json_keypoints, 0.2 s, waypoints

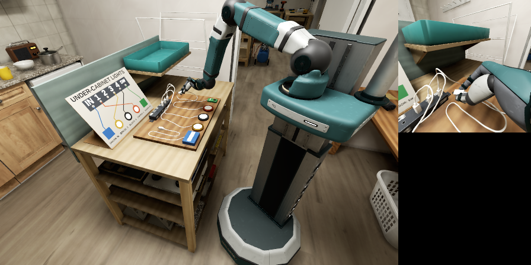R 145 -662 122, 52 -51 -68, -58 -80 16, 3, tips 13 30 125, 16 52 126, 7 45 63. Base. Camera 696 269 644, -46 -63 -62, -80 60 -2
{"arm": {"points": [82.2, -600.2, 203.7, 151.3, -652.6, 119.9, 137.9, -671.1, 123.6], "thumb": [13.2, 30.3, 125.3], "index": [16.4, 52.2, 125.7], "middle": [6.6, 44.7, 62.7]}, "base": [0.0, 0.0, 0.000]}

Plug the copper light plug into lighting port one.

{"arm": {"points": [105.2, -600.8, 226.6, 165.9, -646.6, 133.2, 156.4, -663.7, 137.5], "thumb": [15.4, 43.5, 122.2], "index": [18.1, 44.6, 123.1], "middle": [6.6, 44.5, 63.3]}, "base": [0.1, 0.0, 0.000]}
